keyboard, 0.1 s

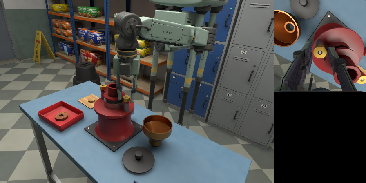R -25 314 555, 0 100 0, -100 0 7, 34. Camera 512, 2 47 88, 100 -5 0

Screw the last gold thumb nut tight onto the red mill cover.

> q13
